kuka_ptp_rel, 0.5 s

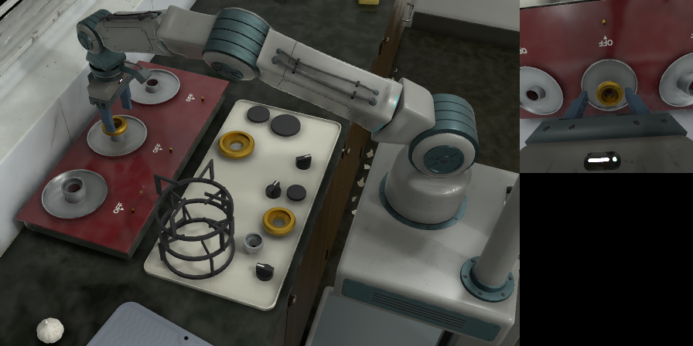R joints -12 64 -33 57 32 67 -18, 736 -28 131, 0 -1 -100, -2 100 -1, 69. Torso joints 596. Camera 100 828 1067, 22 -64 -74, -94 -34 1

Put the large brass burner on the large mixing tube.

PTP_REL {A1 -1.47, A2 -12.37, A3 -0.33, A4 29.99, A5 1.48, A6 -15.63, A7 -12.84}
GRIP(101.6)
